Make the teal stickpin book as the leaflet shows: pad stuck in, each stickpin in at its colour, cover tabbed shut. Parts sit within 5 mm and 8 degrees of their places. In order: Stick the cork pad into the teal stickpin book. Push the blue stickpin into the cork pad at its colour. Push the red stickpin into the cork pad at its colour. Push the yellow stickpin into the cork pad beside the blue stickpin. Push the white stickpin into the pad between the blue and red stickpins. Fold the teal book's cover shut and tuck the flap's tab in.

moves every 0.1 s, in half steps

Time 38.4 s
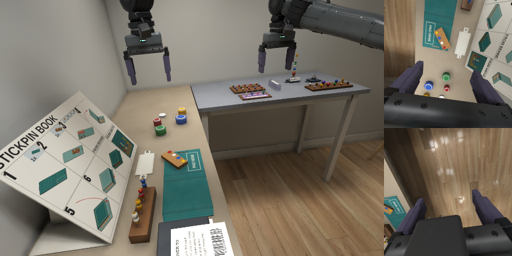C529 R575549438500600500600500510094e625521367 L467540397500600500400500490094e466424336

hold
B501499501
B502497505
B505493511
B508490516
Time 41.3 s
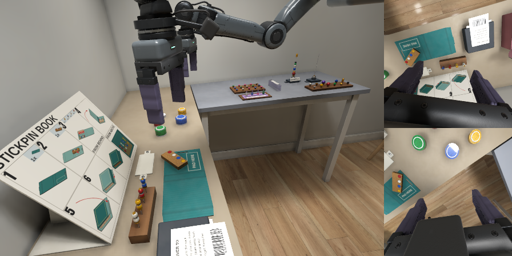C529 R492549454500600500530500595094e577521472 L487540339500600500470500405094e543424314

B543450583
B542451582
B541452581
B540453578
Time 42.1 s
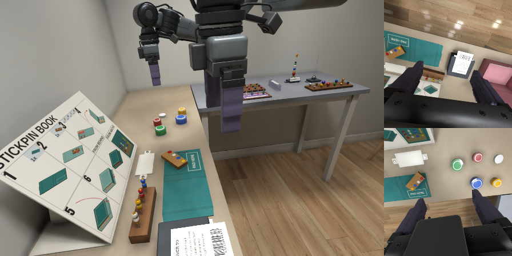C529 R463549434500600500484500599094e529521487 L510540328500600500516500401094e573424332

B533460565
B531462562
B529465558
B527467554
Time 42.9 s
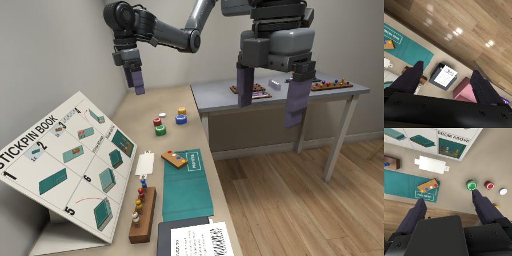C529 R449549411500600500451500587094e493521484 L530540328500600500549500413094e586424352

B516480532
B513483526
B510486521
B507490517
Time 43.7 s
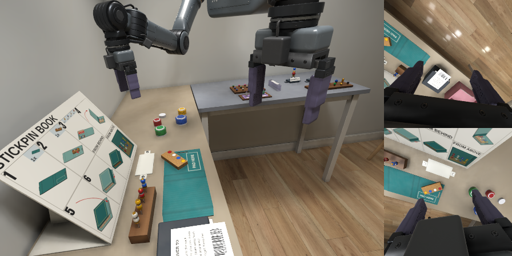C529 R446549402500600500441500581094e482521480 L537540329500600500559500419094e589424360

hold
hold
R507506505498498508460 L489510513501498513478
R518514511494496517460 L475522528502498529500
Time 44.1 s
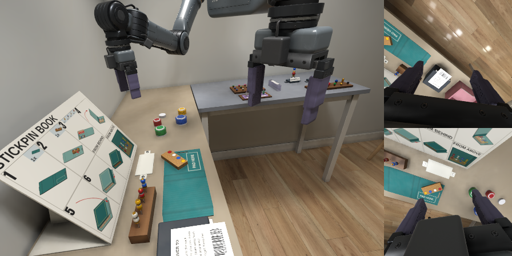C529 R447549402497600499440499580094e483522482 L535540330496600500559503420094e592425359

R535524521490494531460 L459538549504496551500
R547530526487492542500 L439546567504494571500e637604498
R559536531485486546460 L430552579507496581500e637638510
R559534531485482546460 L424548580508502583500e617666523
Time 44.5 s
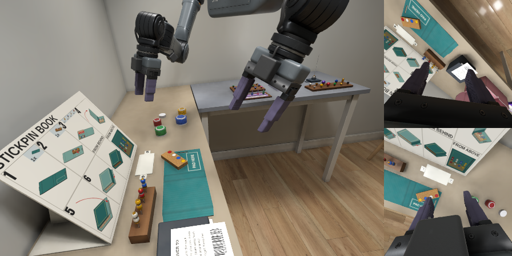C529 R457556408469594488436489576054e480533500 L524550343450587502553533422072e618446359

R550530527488482535460 L436540566507510565500e590680536
R538524518493484520460 L455530546508518542500e552660539
R528514509494484513500 L464524534506522531500e518620531
R528514509495484512500 L468524532506524527500e497594523
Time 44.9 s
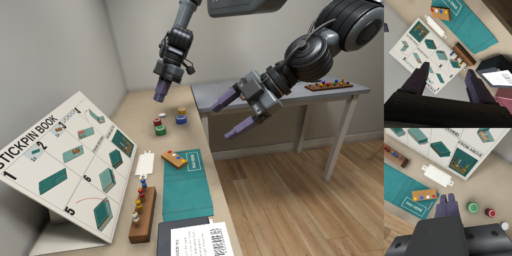C529 R466561412454585476430482569000e470533511 L512557355423562514527553419072e630480367

R529516515497484511500 L468528537506526522500e484580516
R533516513497478511500 L464534539498534513500
R536520514499474510500 L460544543488544502500
R538520515500472509500 L458548547483550498500
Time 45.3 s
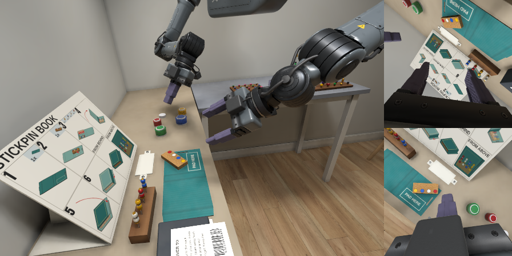C529 R474565416451580466421476557000e464530516 L504565364423554534500553415072e622497368

R542522517500468509500 L454556552473554490500
R549526521501466511500 L449564556460556479500
R550528522503466514500 L442572560450556473500
R551526521504466516500 L441576559444556470500
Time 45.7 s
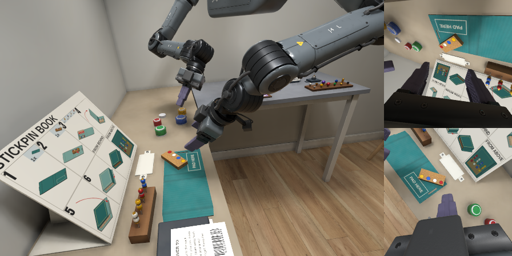C529 R484571420454576455412468536000e456525518 L493580376450574544468531411072e596507365

R555526524505468518500 L441574559440554467500
R553528525505468518500 L440572557438552464500
R547526522506472515500 L447564549442546466500
R541522520505476513500 L455552542451540470500
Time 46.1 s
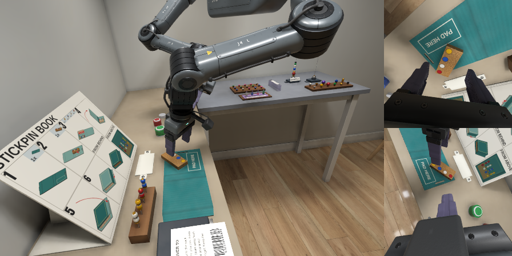C529 R494576425455572448411456515000e450515508 L481594387482596522441508420072e561511370

R533518513503482510500 L468538529464528477500
R518510508503488505500 L479524519478518485500
R509506504 L492512509489508493500
L498504504496502498500
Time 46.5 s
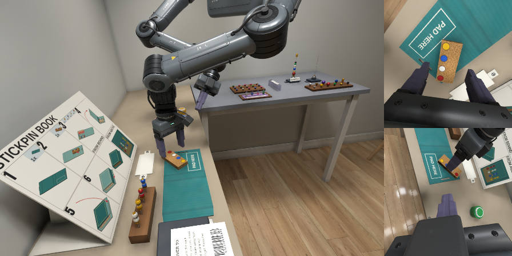C529 R500579428457571444413450504000e450511502 L475602393500600500426500433072e543511379

R502500499500500500500
hold
R500500500
hold
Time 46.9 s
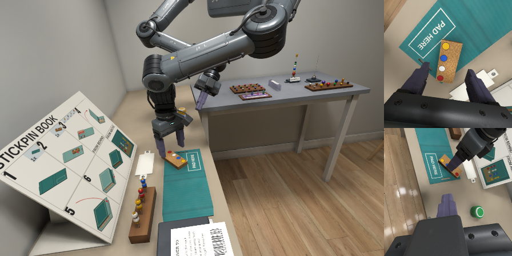C529 R500579428457571444413450504000e450511502 L475602393500600500426500433072e543510379

L500506500
L501526502
L502544503500500500486
L501546502
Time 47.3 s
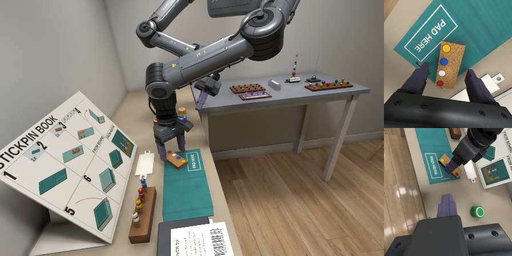C529 R500579428457571444413450504000e450511502 L475608393500600500426500433072e542512381

L502538499
L500522500
L500508500
L499502498
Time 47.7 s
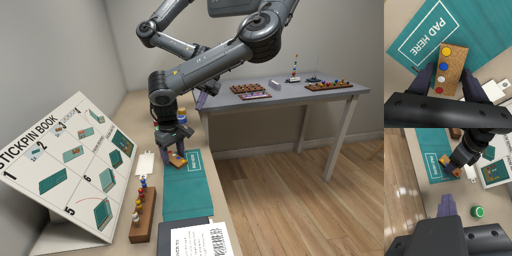C529 R500579428457571444413450504000e450511502 L475612393500600500426500433058e542514383

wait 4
L500500500500500500460
L500500500500500500460
L500500500500500500460
hold
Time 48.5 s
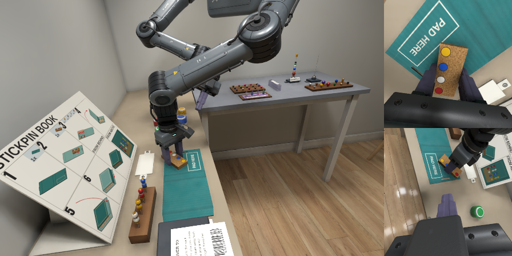C529 R500579428457571444413450504000e450511502 L475613393500600500426500433044e542514383

L500500500500500500460
L500500500500500500490
L500494500500502500490
L502478499500510500490
L503464498500524500500
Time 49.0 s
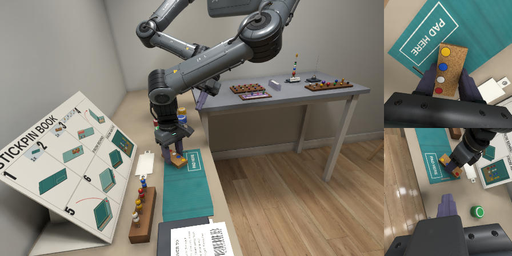C529 R500579428457571444413450504000e450511502 L475610393500600500424500435043e542513382

L508474498500550500500
L513492499500574500500
L514498501500582500500
L513498499500584500500
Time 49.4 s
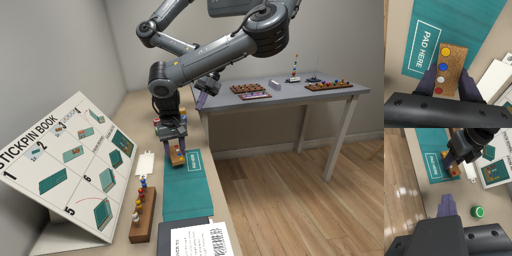C529 R500579428457571444413450504000e450511502 L478607393500600500402500479043e544509377

L512500498502584499500
L512500498502584499500
L512500498500584500500
L515500498500584500500e497474483
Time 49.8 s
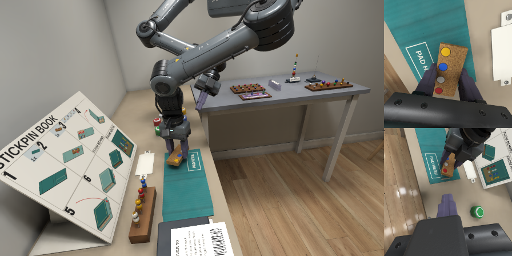C529 R500579428457571444413450504000e450511502 L480607392500600500410500543043e544505374

L515500498500584500500
L512500498500584500500
L513500499500584500500
L513500499500584500500
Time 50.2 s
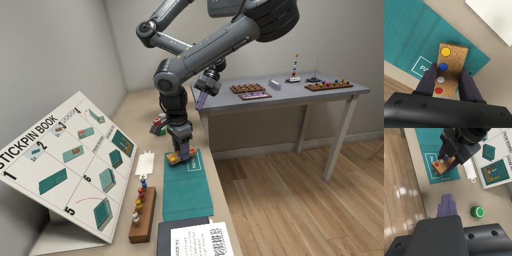C529 R500579428457571444413450504000e450511502 L484607392500600500454500589043e543500371

L512500498500584500500
L512498498500584500500
L513498499500584500500
L515500498502584499500
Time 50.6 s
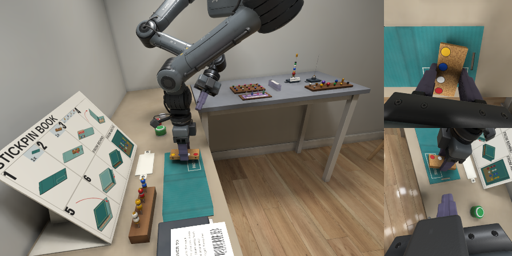C529 R500579428457571444413450504000e450511502 L487607392500600500517500598043e542495369

L512500498502584499500
L512500498500584500500
L513500499500584500500
L513500499500584500500
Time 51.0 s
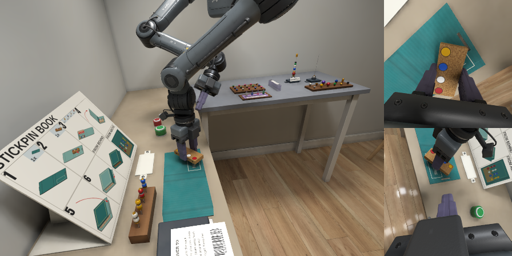C529 R500579428457571444413450504000e450511502 L489607391500600500568500574043e541490367

L513500499500584500500
L511502499500578500500
L508510498500560500500e486484503
L506518499500538500500
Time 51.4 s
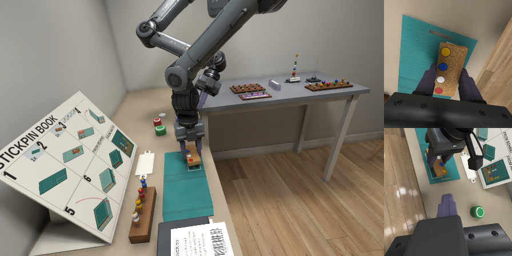C529 R500579428457571444413450504000e450511502 L492608391500600500598500518043e539486367

L503516501500518500500
L503510501
hold
hold
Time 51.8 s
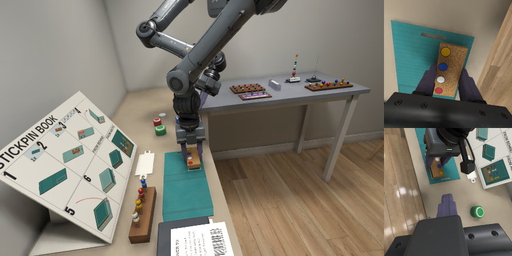C529 R500579428457571444413450504000e450511502 L493610391500600500600500510043e538486368

hold
hold
L499504498
L500510496
L501514497
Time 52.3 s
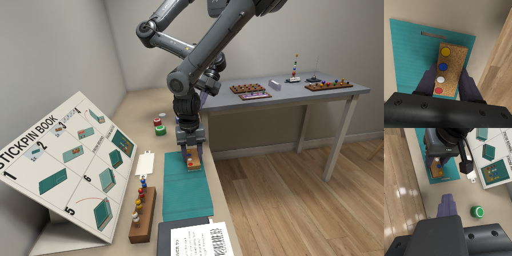C529 R500579428457571444413450504000e450511502 L492612391500600500600500510043e538487368

L499512498
L500512500
L500514500
L502516499
hold
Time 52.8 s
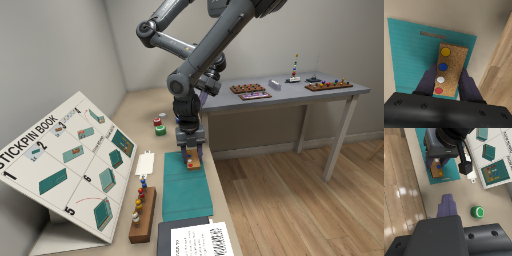C529 R500579428457571444413450504000e450511502 L492613391500600500600500510043e538488369

hold
L502504499
L503494501500498500500
L510492501500488500500
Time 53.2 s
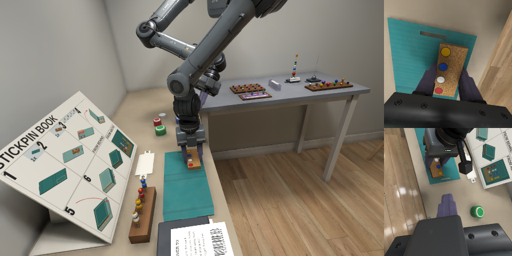C529 R500579428457571444413450504000e450511502 L493612391500600500599500512043e538488368

L517492502500476500500
L522498506500474500500
L521500504500476500500
L513502502500486500500
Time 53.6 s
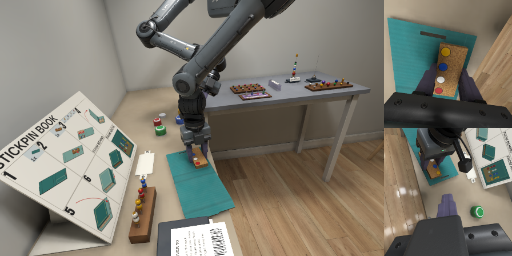C529 R500579428457571444413450504000e450511502 L497612392500600500595500530043e542488366

L503504501
L498506501
L500506500
hold
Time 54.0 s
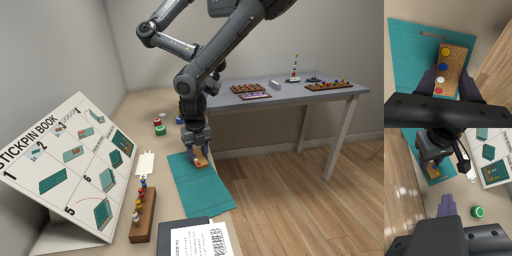C529 R500579428457571444413450504000e450511502 L497613392500600500595500530043e542489366

hold
hold
L500500500500500500513
hold
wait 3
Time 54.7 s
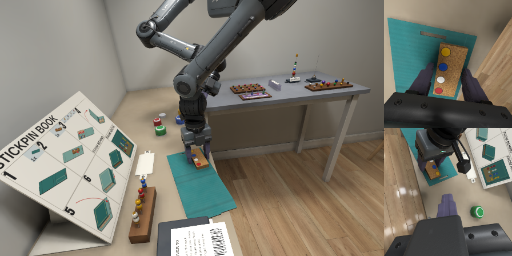C529 R500579428457571444413450504000e450511502 L497613392500600500595500530056e542489366

hold
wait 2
L496476498502496503500
L493452492505492509470
L481456474517478525500
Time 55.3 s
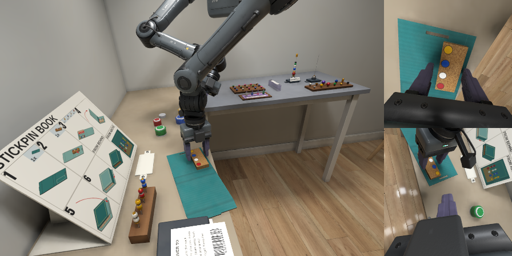C529 R500579428457571444413450504000e450511502 L496607391497600501594502533056e545486363

R500502496 L468474463528462541500
R502514471 L462482453533452550500
R499526445 L454484448536450555500
R496534424 L455484441535450558500
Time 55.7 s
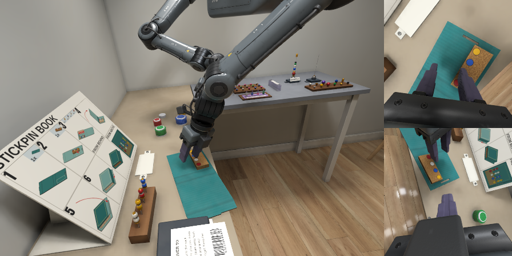C529 R500582422457571444413450504000e453514501 L488602381459590517574521564035e569488356

R495540415 L456484440534448556500
R495542411 L458482439534448556500
R497540410 L460480438534450556500
R497540414 L461480435535450558500
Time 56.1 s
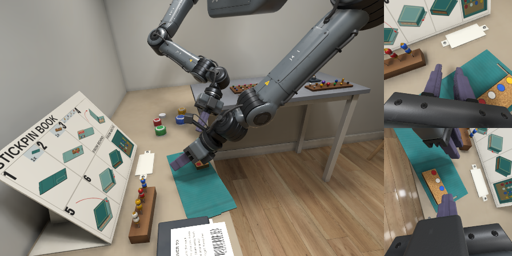C529 R499590404457571444414450504000e465521494 L480599370425565514538525589026e584499359

R498540423500500500500 L463482436535450558500
R496540449 L467484438533450555500
R500536475 L467488443529456548500
R499526494 L465504462521470532500
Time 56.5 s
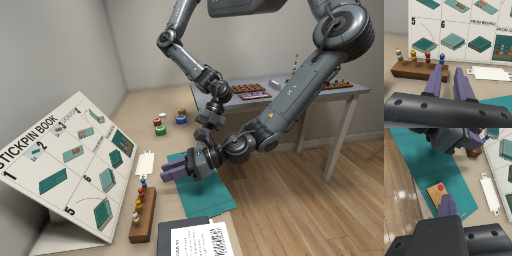C529 R499600390456571444414450504000e475523487 L471594354403524491492505600026e583517371

R499512498 L466516480509484516500
R500504500 L474514492
L489508497
R502500499
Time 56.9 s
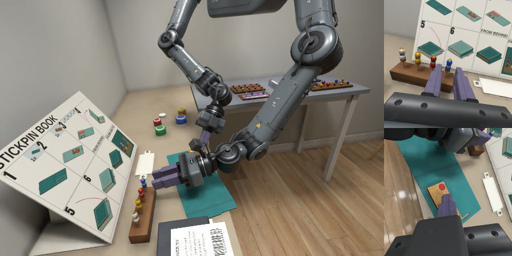C529 R499602390457571444414450504000e476523487 L466596351403517485485500599026e576524378

hold
hold
hold
R500514500 L482504501499500498497
R500528500 L468506500498500497500
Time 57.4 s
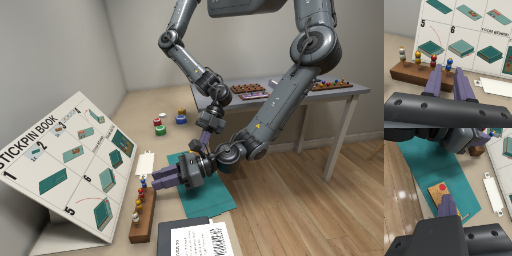C529 R499602390457571444414450504000e476523487 L465597351403518485485500599026e575525379

R498528501 L462504498498502497500
R500520500 L472506495
R502512499 L482502496
L494502501
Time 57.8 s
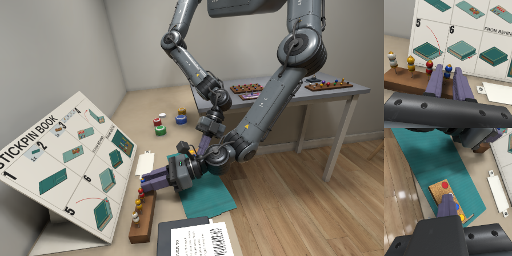C529 R499607390456570444414450504000e479524486 L458598350403519486486502599023e569525381

R501508502
hold
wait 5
L503500501500500500477
hold
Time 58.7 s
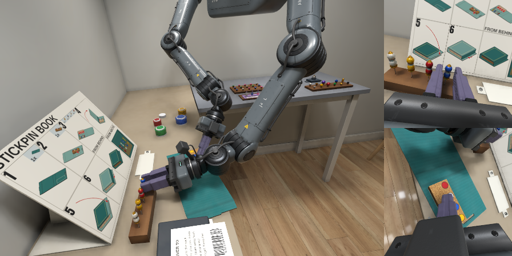C529 R499607390456570444414450504000e479524486 L458598350403519485486502599023e569525381

hold
hold
hold
hold
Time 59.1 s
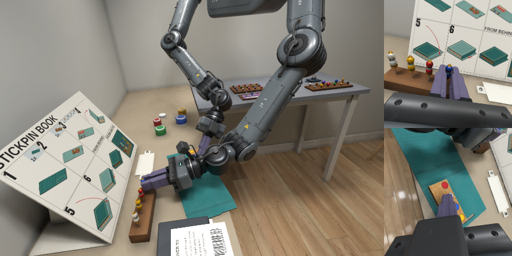C529 R499607390456570444414450504000e479524486 L458598350403519485486502599012e569525381

L500494500
L500480500
L500462500
L501448502
